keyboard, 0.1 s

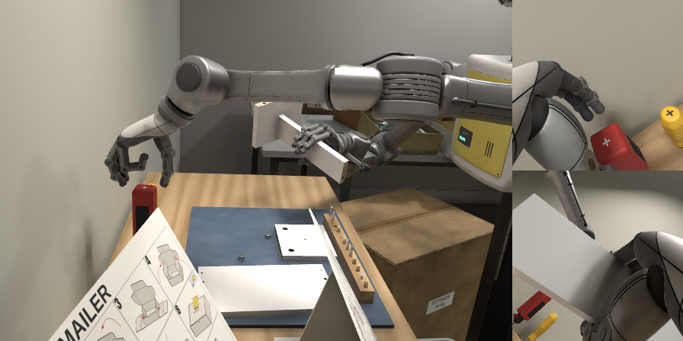R 139 377 1146, -79 37 -49, -16 -89 -42, 22, tips 15 27 131, 25 71 132, 7 60 133, -10 68 129. L -198 345 852, -1 100 8, 100 1 -2, 62, tips 12 -12 133, 25 -90 136, 7 -90 135, -11 -43 71. Base. Camera 590, 2 35 94, 100 -6 0

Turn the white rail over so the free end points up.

R> a5 s5 k2 q1 l3 x15
